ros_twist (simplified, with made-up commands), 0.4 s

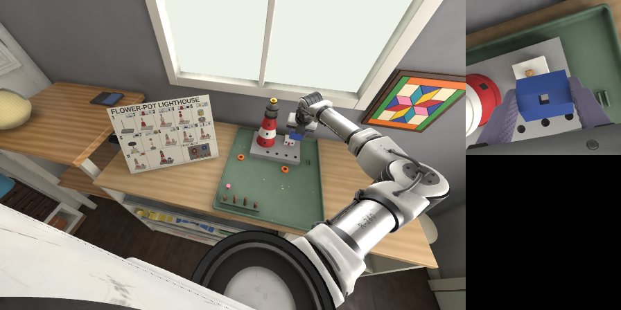R 895 -66 133, 34 -1 -94, 1 -100 1, 55. Base. Camera 242 24 701, 60 20 -78, 32 -95 0

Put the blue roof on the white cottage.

twist: {linear: {x: -0.012, y: 0.026, z: -0.003}, angular: {x: 0.00, y: -0.01, z: 0.15}}
gripper: {position: 0.045}
cmd_vel: {linear: {x: 0.000, y: 0.000}, angular: {z: 0.000}}
